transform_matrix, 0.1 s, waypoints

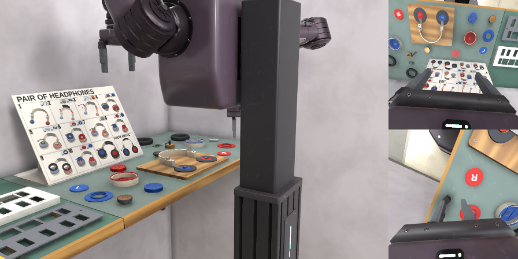R 210 -480 68, 0 0 -100, 87 50 0, 38. L 440 -58 341, 0 0 -100, 0 100 0, 110. Base. Camera -443 804 375, 55 -81 -20, -83 -56 -1
right matrix: -0.501 0.865 0.000 0.210 0.865 0.501 0.004 -0.480 0.003 0.002 -1.000 0.068; gripper: 0.038
left matrix: -1.000 0.000 -0.003 0.440 0.000 1.000 0.002 -0.058 0.003 0.002 -1.000 0.341; gripper: 0.110
base: 0.000 0.000 0.000

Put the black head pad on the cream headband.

right matrix: -0.221 0.975 0.001 0.201 0.975 0.221 0.005 -0.499 0.004 0.002 -1.000 0.065
left matrix: -1.000 0.000 -0.001 0.440 0.000 1.000 0.001 -0.057 0.001 0.001 -1.000 0.341
